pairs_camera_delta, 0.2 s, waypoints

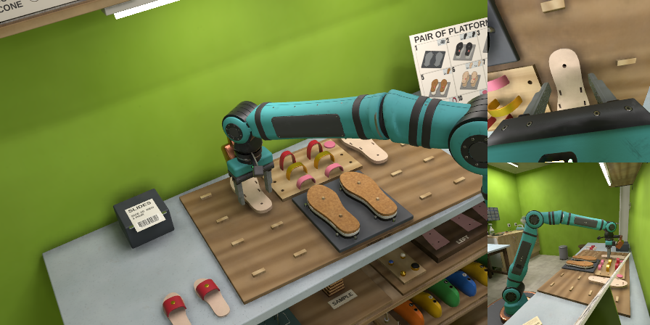R 30 82 1395, 13 80 59, -87 38 -32, 72. Camera 1746, -13 -80 -58

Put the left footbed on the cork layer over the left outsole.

position x=+1 y=+7 z=+5
